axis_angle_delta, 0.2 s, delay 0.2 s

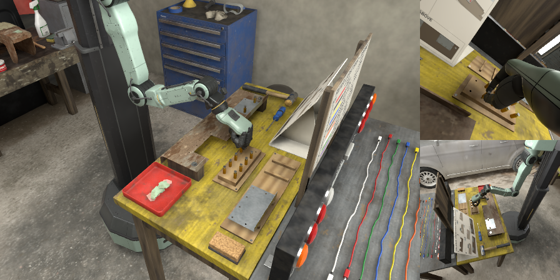R 566 209 872, 8 4 -100, 94 34 9, 0, tips 20 46 148, 22 68 149, 8 52 78, -14 50 70. Base. Camera 1221 -414 1628, -63 46 -63, 60 80 -1

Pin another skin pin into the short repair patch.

position: -0.8 0.8 7.3; rotation: -0.43 0.89 0.13 0.1; thumb: 0.2 1.7 -0.6; index: 0.3 -1.8 -0.7; middle: 0.0 0.1 -0.2; ring: 0.0 0.3 -0.3
base: 0.0 0.0 0.0
